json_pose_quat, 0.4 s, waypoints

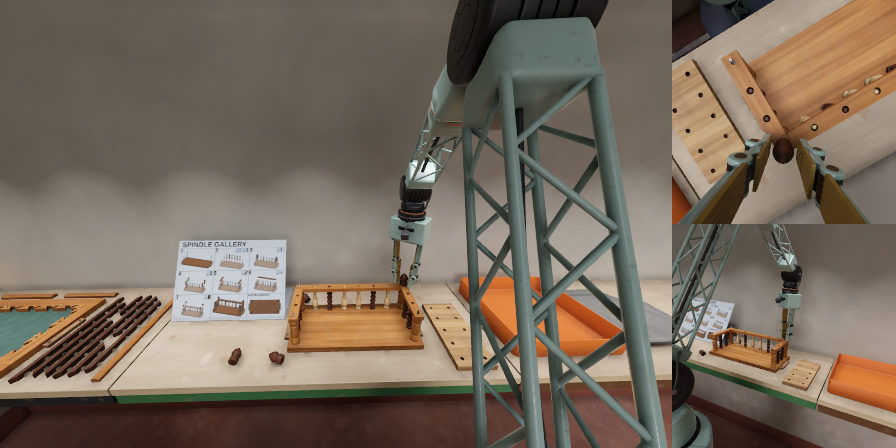R 646 -317 1004, 0 0 -100, 85 53 0, 40. Base. Head -21 20. Camera 67 177 1482, 88 -34 -34, -36 -93 0
{"arm": {"position": [0.646, -0.317, 1.004], "rotation": [0.003, -0.483, -0.876, -0.001], "gripper": 0.040}, "base": [0.000, 0.000, 0.000], "head": [-0.366, 0.349]}

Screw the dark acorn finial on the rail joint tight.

{"arm": {"rotation": [-0.001, -0.338, -0.941, 0.000], "gripper": 0.002}}
